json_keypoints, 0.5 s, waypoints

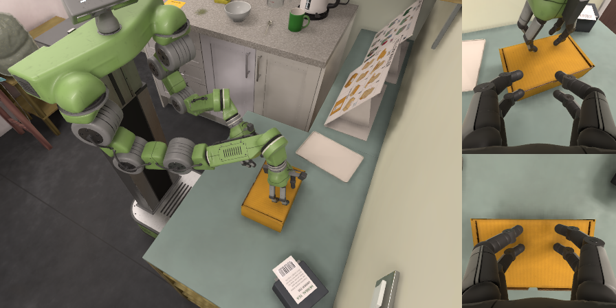R 630 -5 100, 28 2 -96, 5 -100 0, 51, tips 18 -33 146, 18 33 146, -18 33 147, -18 -34 147. L 491 60 130, 72 -27 -64, -35 -94 0, 51, tips 19 33 146, 18 -33 146, -18 -34 147, -18 34 146. Base. Camera 715 -493 976, -31 50 -81, 88 48 -4
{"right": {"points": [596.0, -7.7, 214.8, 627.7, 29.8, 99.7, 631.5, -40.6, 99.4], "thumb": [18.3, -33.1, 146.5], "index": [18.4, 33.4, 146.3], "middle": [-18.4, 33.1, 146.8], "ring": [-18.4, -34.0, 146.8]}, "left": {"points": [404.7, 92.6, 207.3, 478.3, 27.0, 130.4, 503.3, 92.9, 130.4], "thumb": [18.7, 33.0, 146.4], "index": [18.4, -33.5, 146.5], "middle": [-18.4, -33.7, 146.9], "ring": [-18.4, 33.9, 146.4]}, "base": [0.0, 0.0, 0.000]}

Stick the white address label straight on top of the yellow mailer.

{"right": {"points": [555.2, -126.3, 257.2, 591.7, -77.3, 151.8, 614.7, -112.2, 151.8], "thumb": [18.3, -20.7, 146.5], "index": [18.4, 21.7, 146.4], "middle": [-18.4, 21.6, 146.6], "ring": [-18.4, -21.4, 146.8]}, "left": {"points": [403.6, 91.6, 208.0, 483.3, 42.3, 131.0, 496.0, 75.7, 131.0], "thumb": [18.7, 20.2, 146.2], "index": [18.4, -20.8, 146.3], "middle": [-18.4, -20.0, 146.5], "ring": [-18.4, 21.2, 146.2]}, "base": [0.1, 0.0, 0.000]}
